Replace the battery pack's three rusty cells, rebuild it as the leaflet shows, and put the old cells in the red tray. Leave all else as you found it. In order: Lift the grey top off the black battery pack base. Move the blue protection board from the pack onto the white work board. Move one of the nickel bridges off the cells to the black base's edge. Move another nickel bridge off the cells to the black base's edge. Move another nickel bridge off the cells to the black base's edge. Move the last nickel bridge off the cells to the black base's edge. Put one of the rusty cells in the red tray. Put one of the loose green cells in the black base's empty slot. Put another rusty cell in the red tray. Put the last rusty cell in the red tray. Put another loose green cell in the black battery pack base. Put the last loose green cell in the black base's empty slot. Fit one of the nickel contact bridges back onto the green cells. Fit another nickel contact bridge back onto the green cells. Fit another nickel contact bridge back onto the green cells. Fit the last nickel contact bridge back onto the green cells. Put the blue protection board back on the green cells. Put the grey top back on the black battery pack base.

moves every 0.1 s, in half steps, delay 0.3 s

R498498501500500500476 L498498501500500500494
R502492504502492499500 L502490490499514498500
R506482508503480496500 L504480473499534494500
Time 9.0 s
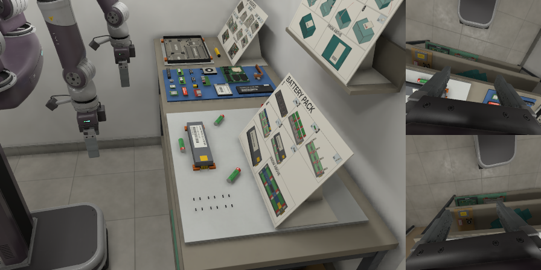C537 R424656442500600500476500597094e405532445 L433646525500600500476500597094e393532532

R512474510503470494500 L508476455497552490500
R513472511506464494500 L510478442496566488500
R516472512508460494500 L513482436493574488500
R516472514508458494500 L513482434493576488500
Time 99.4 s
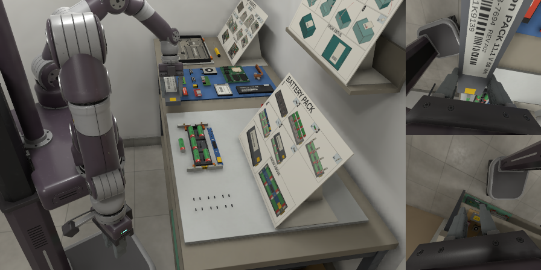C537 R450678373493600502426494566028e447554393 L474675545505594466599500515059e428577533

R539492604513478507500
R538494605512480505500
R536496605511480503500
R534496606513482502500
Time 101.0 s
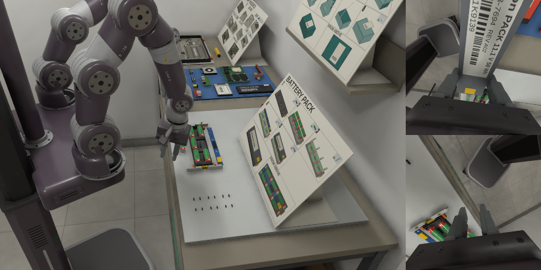C537 R478676459484599507402484510028e462558440 L474675545505594466599500515059e428577533

R522516570495472482500
R517516548496474484500
R508510523499484489500
hold
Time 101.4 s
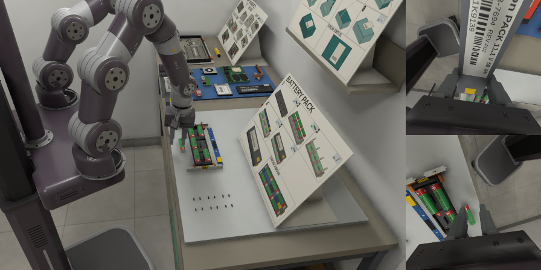C537 R484679479494600502400494492028e463562453 L474675545505594466599500515059e427577533

hold
hold
hold
hold
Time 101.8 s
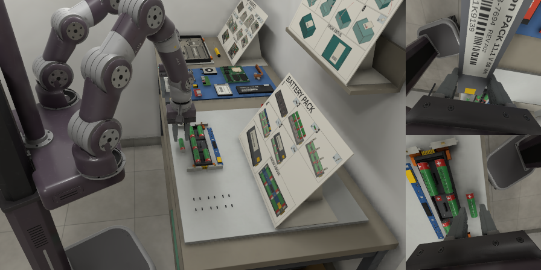C537 R486681483500600500401500483028e463564456 L474675545505594466599500515059e427577533

R500498496
hold
hold
hold
R500514500
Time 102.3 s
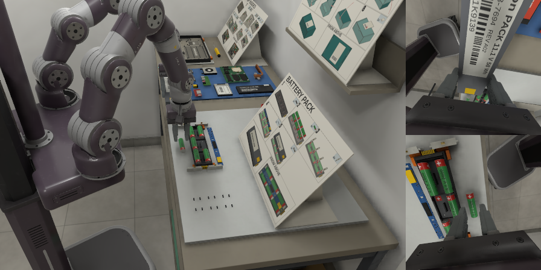C537 R486681483500600500401500483028e463564456 L474675545505594466599500515059e427577533

R500528500
R501534502
R503530501499498498500
R502518499
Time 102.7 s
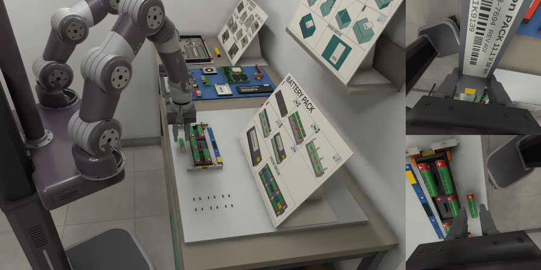C537 R486683483500600500401500483028e464566457 L474675545505594466599500515059e427577533

R499506498500500500500
hold
hold
hold
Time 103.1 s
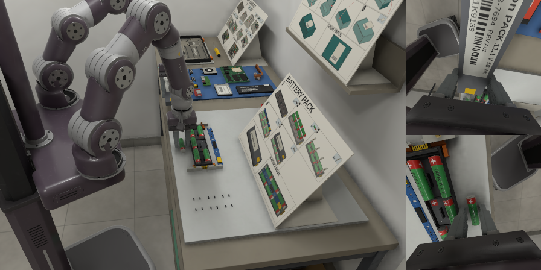C537 R487689483500600499402500482028e466568460 L474675545505594466599500515059e427577533

R499498498500500500484
hold
hold
hold
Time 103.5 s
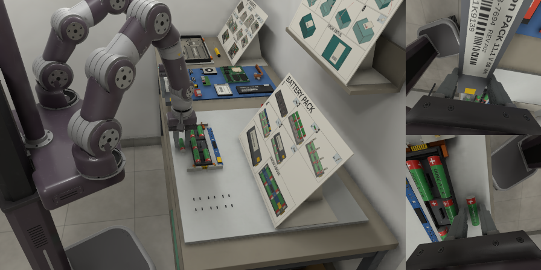C537 R487689483500600500402500482027e466569460 L474675545505594466599500515059e427577533

R497484499
R497460499
R512446501
R538452503495500498500
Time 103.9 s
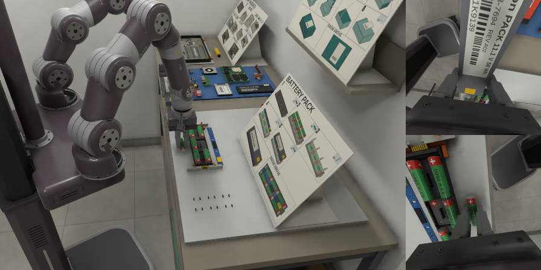C537 R487688483500600500402500482017e466568459 L474675545505594466599500515059e427577533

R564470505490502498500
R581488507490502498500
R575502505490502498500
R556514502492502498500
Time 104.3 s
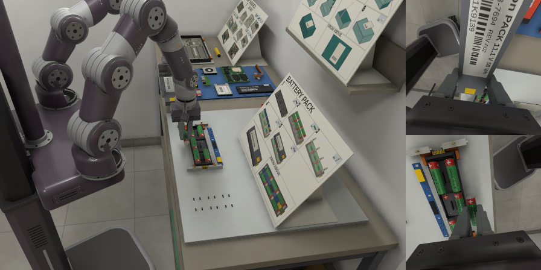C537 R494678484500600496401500483017e465565456 L474675545506594466599500515059e427577533

R530516500
R512508501
hold
hold
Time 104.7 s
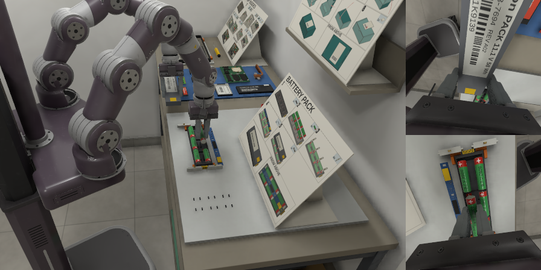C537 R506680485501600491401499484017e472570459 L474675545505594466599500515059e427577533

hold
R498518496499500498500
R497534495497502499500
R498530496
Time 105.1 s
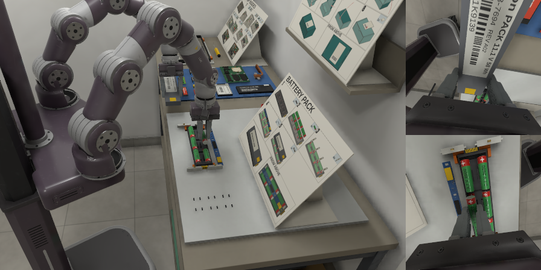C537 R506681485501600491401500484017e472570459 L474675545505594466599500515059e427577533

R500516500
R498506501
R496502502502500499500
R498502501510500502500
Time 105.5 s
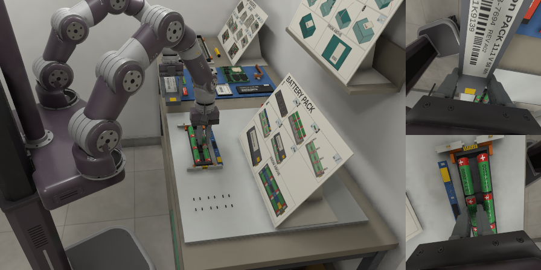C537 R506686484501599490401500485017e475574461 L474675545505594466599500515059e427577533

R499504498517500502500
R501502497514500501500
R499500498
hold
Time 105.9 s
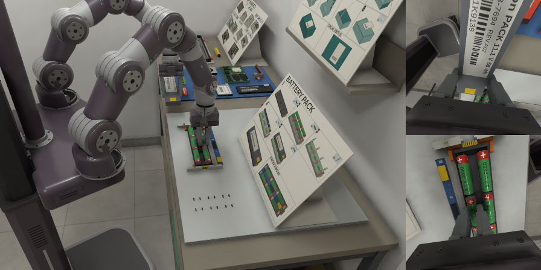C537 R506688485501600496401500485017e475573460 L474675545505594466599500515059e427577533

hold
R499500498500500500510
R499500498500500500507
hold
hold
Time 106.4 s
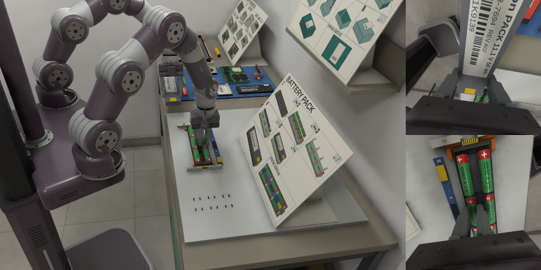C537 R506688485500600499401500485017e476573459 L474675545505594466599500515059e427577533

R499492498
R499478498
R503466485499500498535
R510462459496500500500
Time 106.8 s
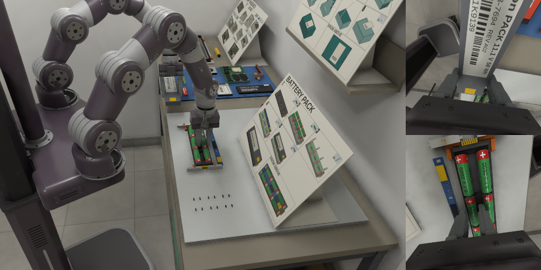C537 R506688485500600499401500485024e475573459 L474675545505594466599500515059e427577533

R517470430493500499500
R525484412490500498500
R527496402490500498500
R526500400487500498500
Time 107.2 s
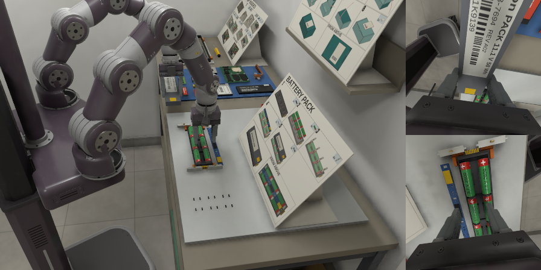C537 R508681479501600497401500485059e474568453 L474675545505594466599500515059e427577533

R522508414
R516518437492500498500
R510520463493500499500
R503510485
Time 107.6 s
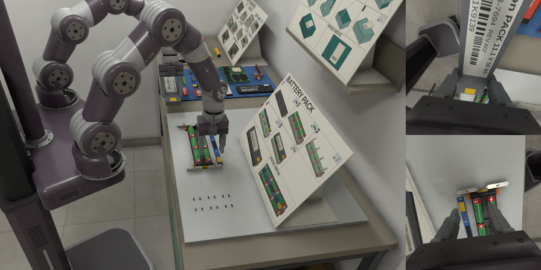C537 R513680460502600490401500485059e477567445 L474675545505594466599500515059e427577533

hold
hold
hold
hold
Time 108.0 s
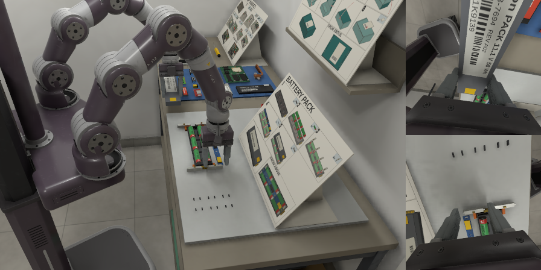C537 R515684453502599487401500485059e479568444 L474675545505594466599500515059e427577533

R500514496495500498500
R502526495490500498500
R502522495
R501508497497500499500
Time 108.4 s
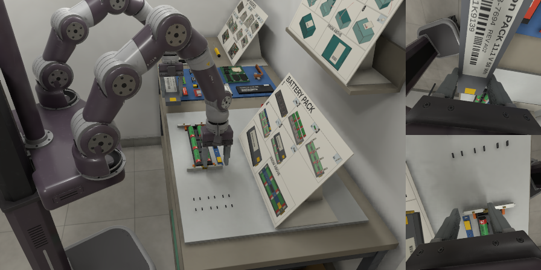C537 R515684453502599487401500485059e480569445 L474675545505594466599500515059e427577533

hold
hold
hold
R497498499499500498488
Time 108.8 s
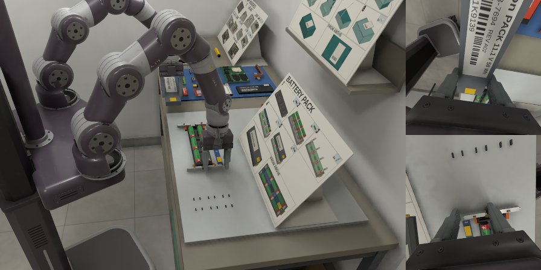C537 R516687452503598482401500485059e482571446 L474675545505594466599500515059e427577533

hold
hold
hold
R499488498
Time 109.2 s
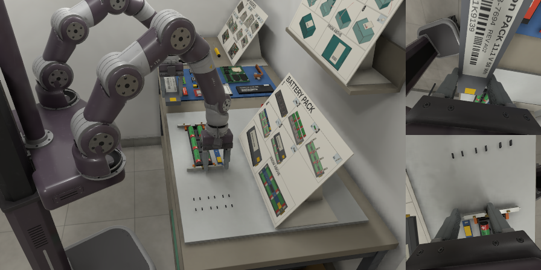C537 R516687452503598482401500485051e481571446 L474675545505594466599500515059e427577533

R499464498
R489456513505500502500
R474464541511500503500
R461482566515500503500
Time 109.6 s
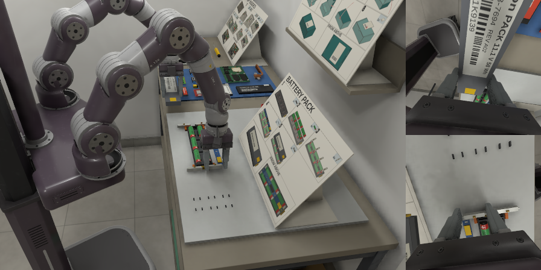C537 R516684452503598482401501485051e480569445 L474675545505594466599500515059e427577533

R452494580520500503500
R454504575521500505500
R465510557518500504500
R478510535513500502500
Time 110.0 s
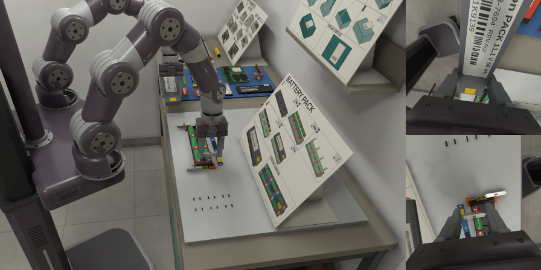C537 R509680464502600491401501485051e474566447 L474675545505594466599500515059e427577533

R490504515
R496500505
hold
hold
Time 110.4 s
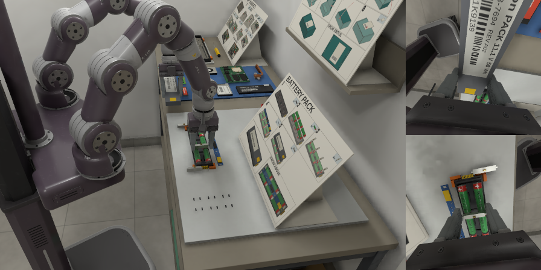C537 R504682473500600500401500484051e472566450 L474675545505594466599500515059e427577533

hold
R499500498
R500504500497500499500
R500508500
R497512499
R497516499
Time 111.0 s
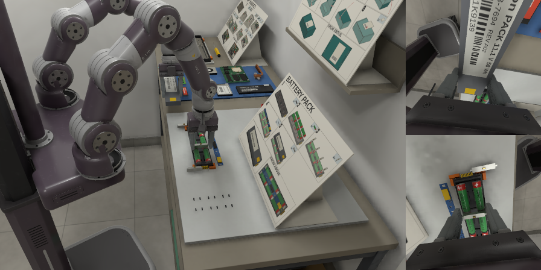C537 R504682473500600500401500485051e473567450 L474675545505594466599500515059e427577533

R497518499
R499512498
R499504498
hold
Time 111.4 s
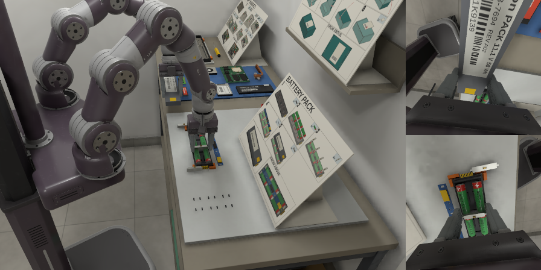C537 R504685473500600499401500485051e474569452 L474675545505594466599500515059e427577533

hold
R499500498500500500510
R499500498500500500508
hold
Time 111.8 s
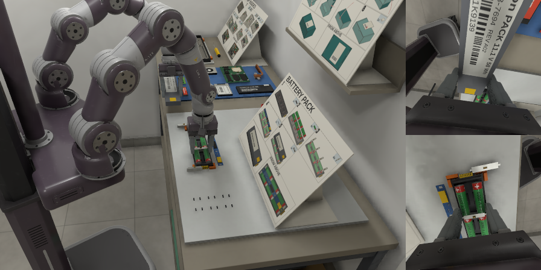C537 R504686473500600499401500485051e474569452 L474675545505594466599500515059e427577533

hold
R497490499
R497478499
R496470484497500499500
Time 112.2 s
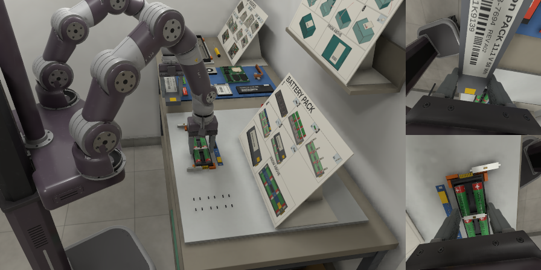C537 R504686473500600499401500485059e475569452 L474675545505594466599500515059e427577533

R487468455493500499500
R481476426490500498500
R476492408486500499500
R477508415486500499500
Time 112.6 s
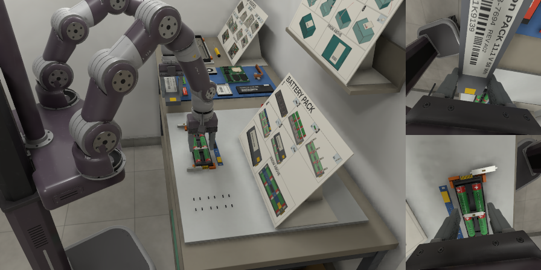C537 R503681469501600497401500484059e471565449 L474675545505594466599500515059e427577533

R483520434488500499500
R490520460493500499500
hold
hold
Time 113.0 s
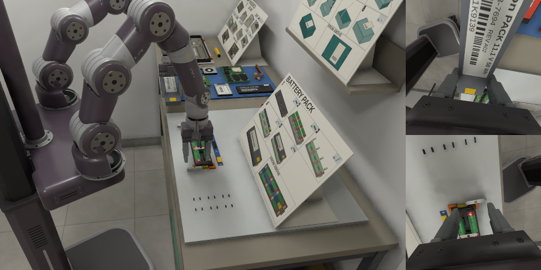C537 R499682453502599489401500484059e470563443 L474675545505594466599500515059e427577533

R497498499
hold
R498508496
R499522494
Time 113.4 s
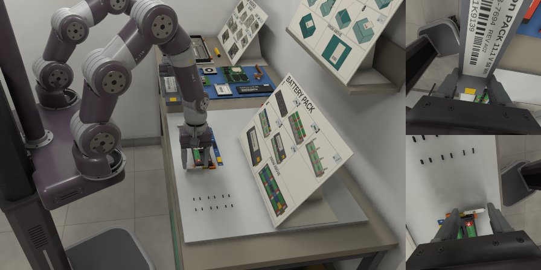C537 R498684451502599487401500484059e471564443 L474675545505594466599500515059e427577533

R501526493
R500514496
R498502496499500498500
hold
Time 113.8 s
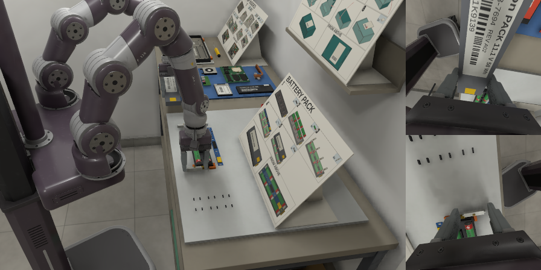C537 R499687450502599487401500484059e474566444 L474675545505594466599500515059e427577533

R497500499
hold
R497500499500500500488
hold
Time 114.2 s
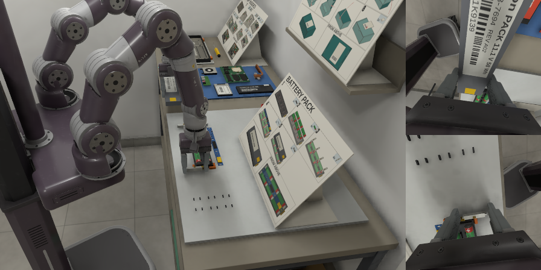C537 R499688450503599487401501484059e474566444 L474675545505594466599500515059e427577533

hold
hold
R499488498
R499464498
R510456506505500502500
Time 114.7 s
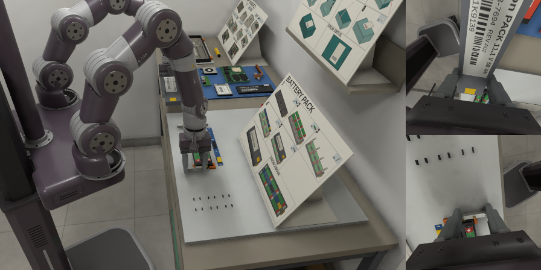C537 R498688450503599487401501484051e473566444 L474675545505594466599500515059e427577533

R529468521513500502500
R540488528518500504500
R537502528517500502500
R523508517513500500500
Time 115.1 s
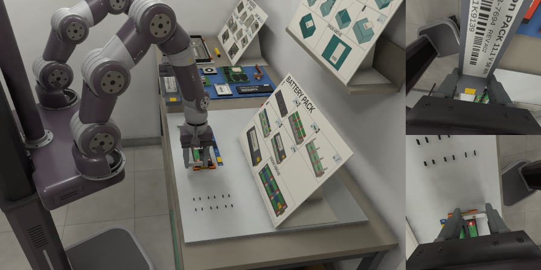C537 R501681451502600491401500484051e471563441 L474675545505594466599500515059e427577533

R508504507
hold
hold
hold
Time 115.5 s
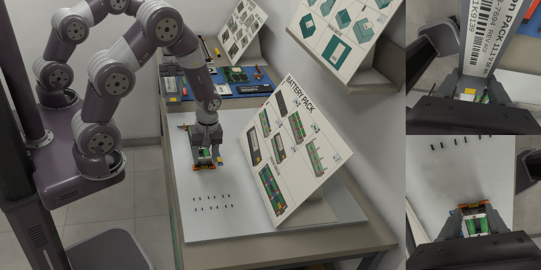C537 R507682456500600500401500484051e474564441 L474675545505594466599500515059e427577533

R498500501498500501500
R496502500
R496506500
R496512497
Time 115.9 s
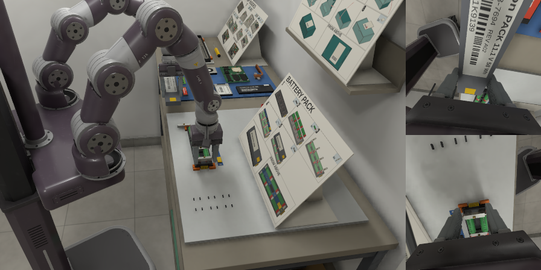C537 R506682456500600500401500484051e474564441 L474675545505594466599500515059e427577533

R497516499
R497518499
R497512499
R499504498
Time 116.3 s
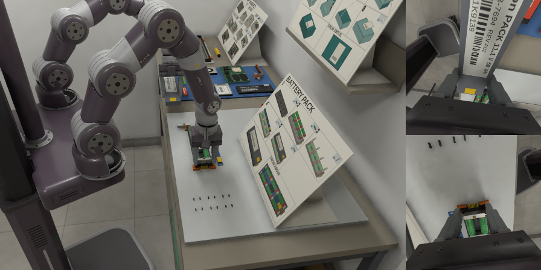C537 R506685456500600499401500484051e476566442 L474675545505594466599500515059e427577533

hold
hold
R497500499500500500510
R497500499500500500508
hold
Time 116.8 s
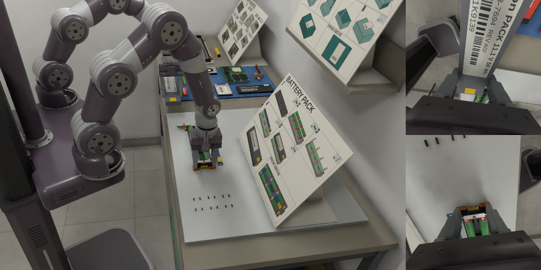C537 R506686456500600499401500484051e477567442 L474675545505594466599500515059e427577533

hold
R499490498
R500478500
R493466517
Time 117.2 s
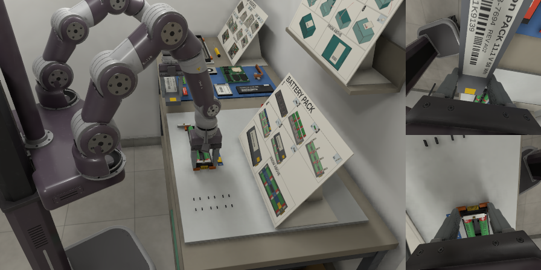C537 R506686456500600499401500484059e477567442 L474675545505594466599500515059e427577533

R483458545503500501500
R474464575504500500500
R469480598507500501500
R463494608508500502500
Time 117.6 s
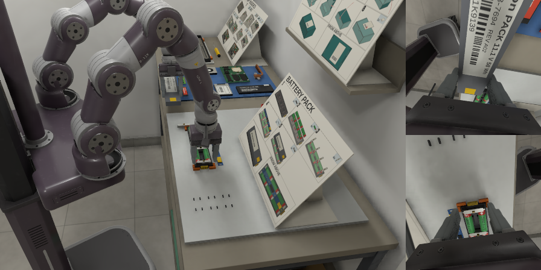C537 R505681460500600500401500484059e472564443 L474675545505594466599500515059e427577533

R463500613508500502500
R463500613510500502500
R461500614511500503500
R462500611511500503500
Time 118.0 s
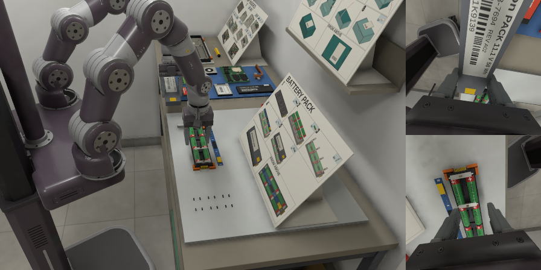C537 R498678481500600504401501484059e467564452 L474675545505594466599500515059e427577533

R462504611510500502500
R467512599510500502500
R475526572
R486528542505500502500
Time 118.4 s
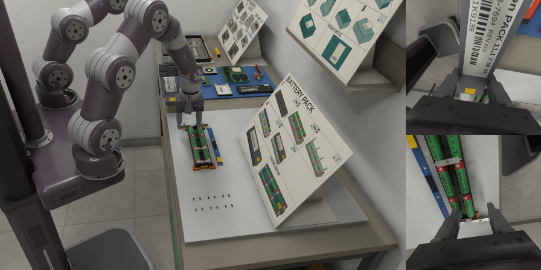C537 R491679504499600509401500484059e464568463 L474675545505594466599500515059e427577533

R493516517
hold
hold
hold
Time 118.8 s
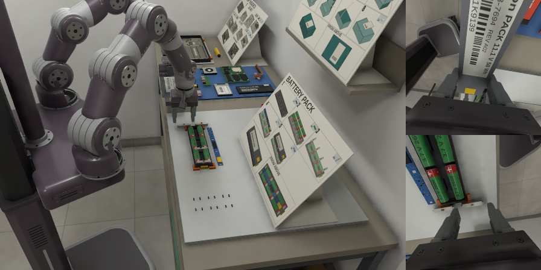C537 R487683515498599512401500484059e464574469 L474675545505594466599500515059e427577533

R502516499502500499500
R502530499504500500500
R499524498
R499508498
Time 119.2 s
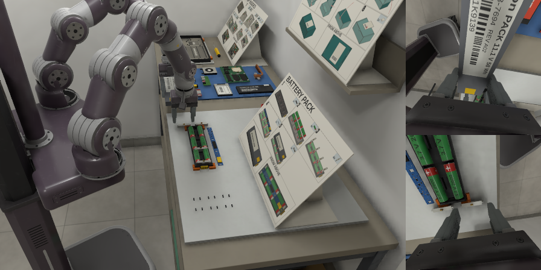C537 R487685515498599513401500484059e464574470 L474675545505594466599500515059e427577533

hold
R499498498500500500488
hold
hold
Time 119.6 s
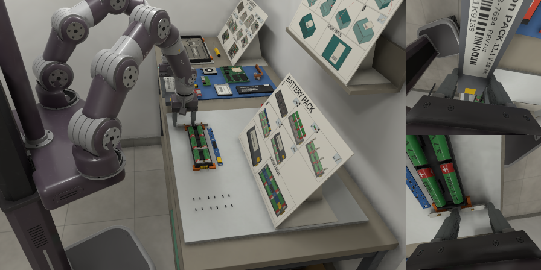C537 R487688515498599514401500484059e465576471 L474675545505594466599500515059e427577533

hold
R499494498
R499476498
R502456495
R516458471495500498500
